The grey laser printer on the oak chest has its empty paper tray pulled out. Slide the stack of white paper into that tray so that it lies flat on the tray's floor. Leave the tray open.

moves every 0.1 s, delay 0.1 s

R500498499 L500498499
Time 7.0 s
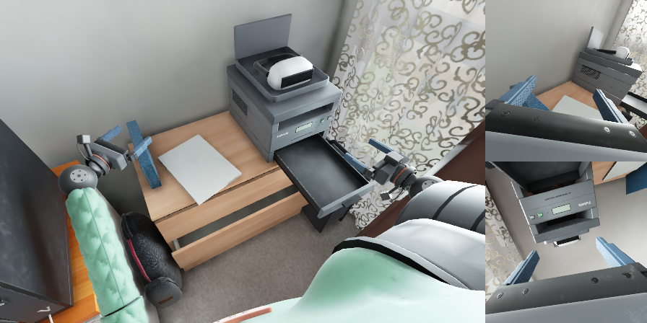C551 R586647382444510582417497444110e619657211 L408643394542507591591502458110e438686240

R493499497500499499500
R482500493499497497500
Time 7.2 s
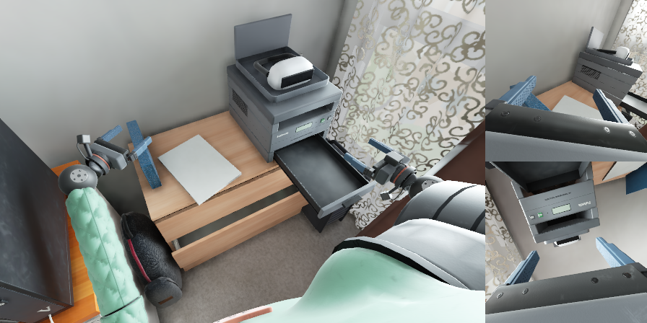C551 R586647382444511582417497444110e619657211 L408643394542507591591502458110e438686240

R467502489498494495500 L499499498
R455504485498492493500
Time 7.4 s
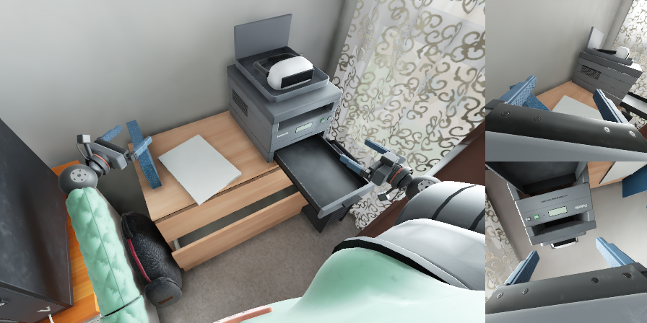C551 R583648381443512581418498442110e620656211 L408643394542507591591502458110e438686240

R448505483497491492500
R444505483497490492500
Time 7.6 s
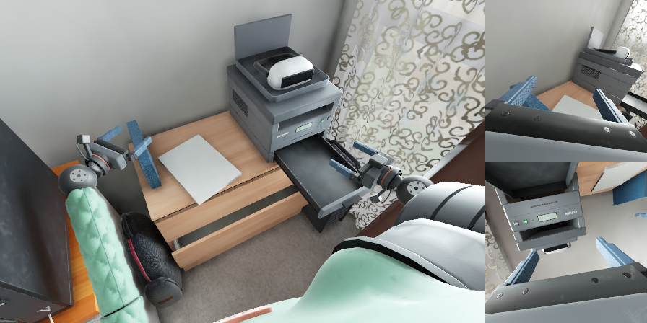C551 R571649377438518576423502437110e623654211 L408643394542507591591502458110e438686240

R444507485497490492500
R445508487497490493500
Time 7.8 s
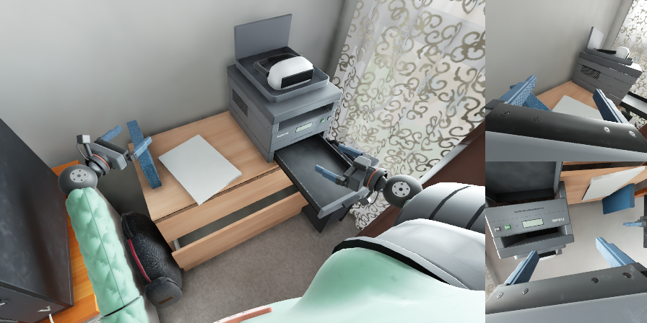C551 R559651374434523571428505431110e626652213 L408643394542507591591502458110e438686240

R445508489497491494500
R444509491497491494500
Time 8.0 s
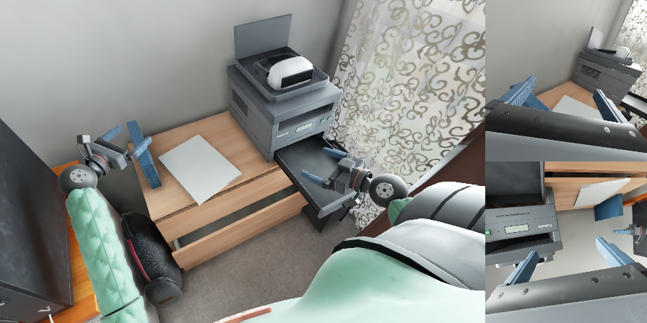C551 R547653371430528566433507426110e628653217 L408643394542507591591502458110e438686240

R445509494497492494500
R444511497497492494500
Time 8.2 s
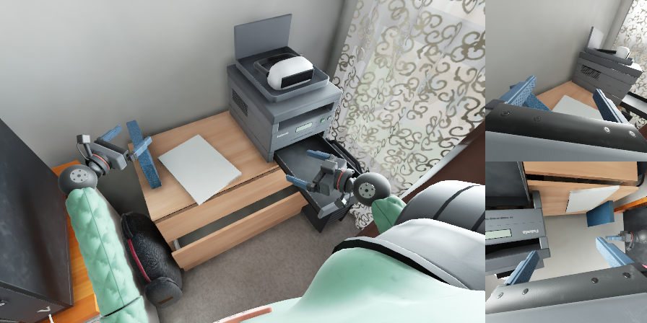C551 R535655370428532561438508422110e626656221 L408643394542507591591502458110e438686240

R445512500497493495500
R447513502497494496500
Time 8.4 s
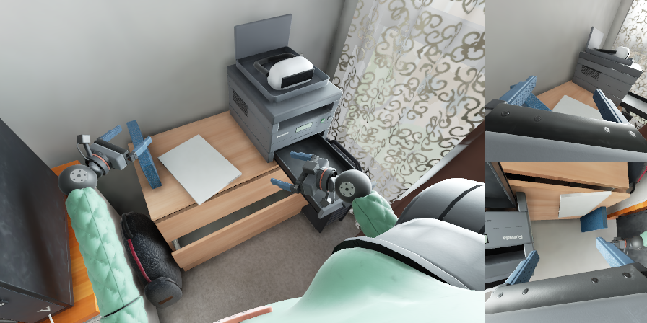C551 R523658370426537556442509419110e622662228 L408643394542507591591502458110e438686240

R447514504497495495500
R448515507496496495500
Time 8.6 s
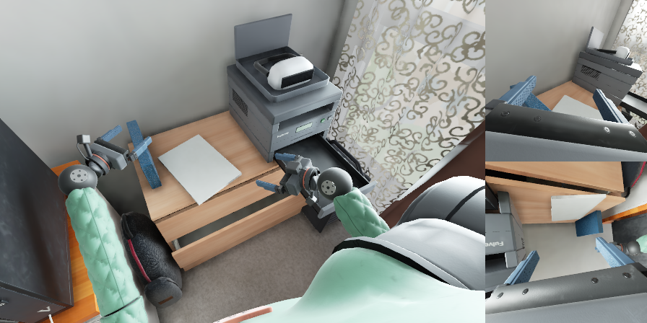C551 R512661371425540553446508416110e616667234 L408643394542507591591502458110e438686240

R448516511496497495500
R450517514495498494500
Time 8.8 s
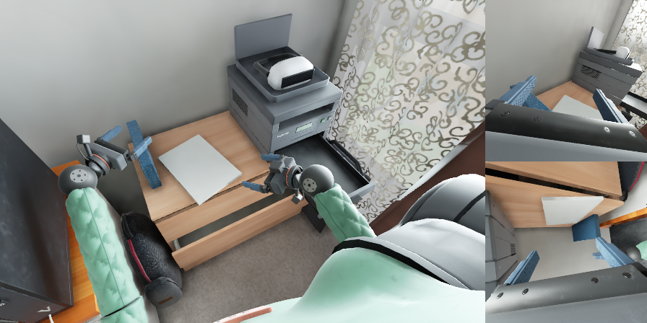C551 R501665373425544549448508415110e608673241 L408643394542507591591502458110e438686240

R452518516495499494500
R455519518494500494500
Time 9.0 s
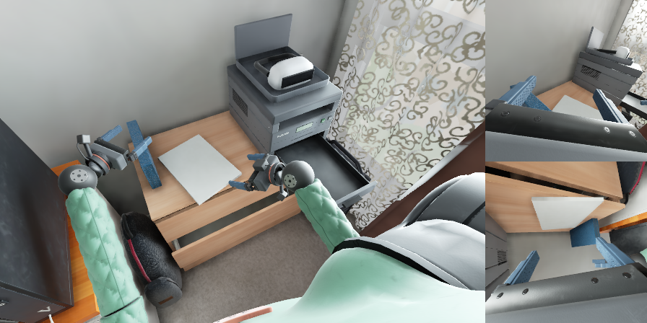C551 R490669376427549547450507414110e599679249 L408643394542507591591502458110e438686240

R456520521493501493500e455516540
R458521523493501492500
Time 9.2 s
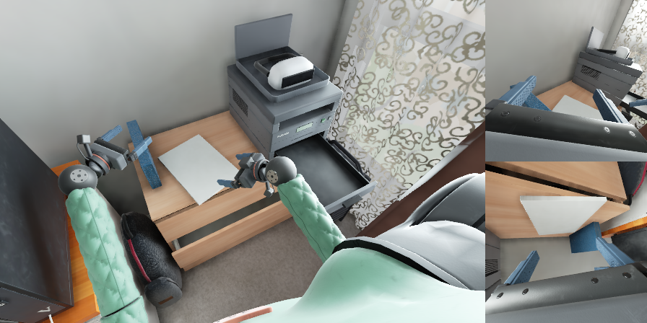C551 R481674381429555545450505414110e589683256 L409643394542507591591502458110e439686240

R459522526493502491500e438514533
R461523529492502490500e412514521
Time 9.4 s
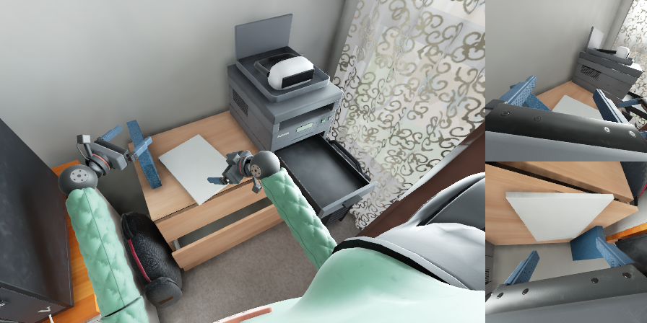C551 R472679386433561542449504414110e580686264 L409643394542507591591502458110e439686240

R462522529491502490500e412509522
R465522529491503489500e423501525
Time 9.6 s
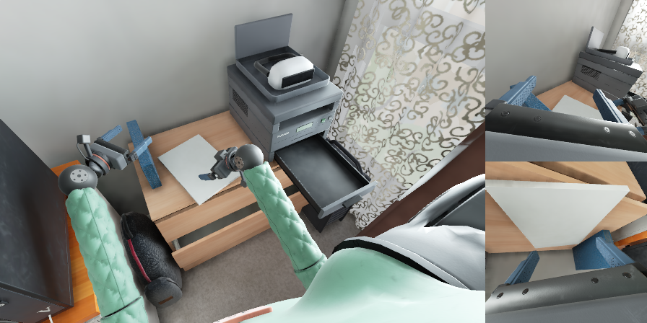C551 R463684393438568539448502415110e562689268 L409643394542507591591502458110e439686239

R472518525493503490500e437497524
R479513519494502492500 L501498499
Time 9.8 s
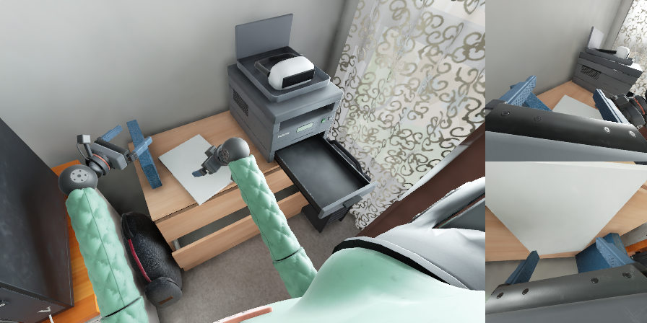C551 R457689399445575536447501415110e547690273 L409643394542507591591502458110e439686239

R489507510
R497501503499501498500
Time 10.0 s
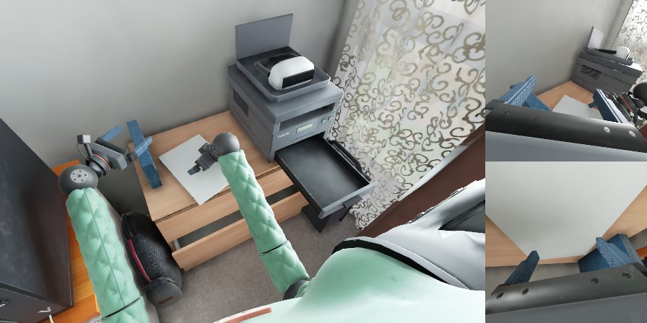C551 R453692403449579533446500416110e537689278 L409643393542507591591502458110e440686239

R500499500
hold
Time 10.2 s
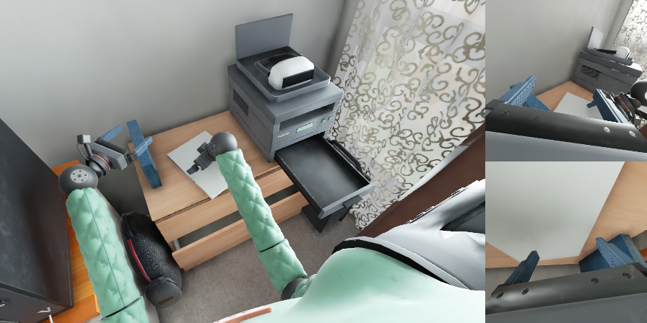C551 R453692403450580533445500416110e536688279 L409643393542507591591502458110e440686239

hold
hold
